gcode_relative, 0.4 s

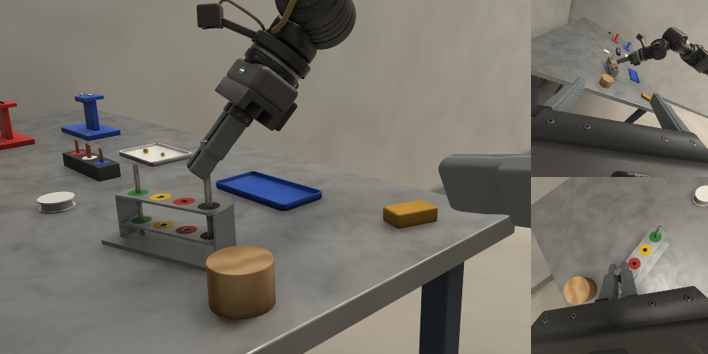R 729 -64 109, 63 16 -76, 25 -97 0, 7. L 543 301 221, 48 -86 -20, -81 -52 27, 110. Camera 674 528 271, -2 -96 -29, -100 4 -4

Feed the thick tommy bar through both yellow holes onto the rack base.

T1 G91 G1 X0.4 Y-0.7 Z37.8 A0.0 B0.0 C0.0 S0.0
